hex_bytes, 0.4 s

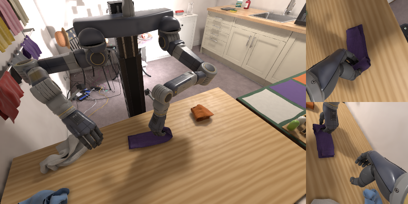R -258 492 335, 0 100 0, 86 0 -50, 50, tips 15 14 124, 21 79 125, 4 80 125, -13 80 122, -28 82 109. L 27 603 469, 41 85 33, 66 -52 54, 11, tips 16 -37 123, 21 -62 125, 4 -63 124, -13 -59 122, -28 -60 109. Base. Camera 1449, -2 67 74, 100 3 0

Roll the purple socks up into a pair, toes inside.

7FD7FD8018008008007938008008008008008008008008008008008008008008007F670A7D050B77E89EFFF800800800800800800800800800800800800800800800800800800
